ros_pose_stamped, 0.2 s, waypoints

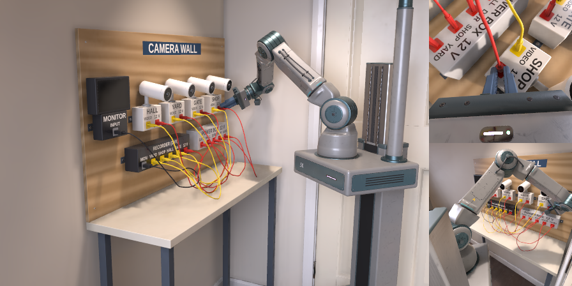R 291 -582 299, 87 -21 -46, 50 47 73, 11. Base. Camera 1077 1417 542, -34 -92 -19, -94 35 0
pose: {position: {x: 0.2912, y: -0.5816, z: 0.2995}, orientation: {x: 0.479, y: 0.706, z: 0.184, w: 0.488}}
gripper: {position: 0.0108}
base: {forward: 0.0000, left: 0.0000, turn_left: 0.000}

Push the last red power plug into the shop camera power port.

pose: {position: {x: 0.2906, y: -0.5804, z: 0.3003}, orientation: {x: 0.478, y: 0.705, z: 0.184, w: 0.490}}
gripper: {position: 0.0000}
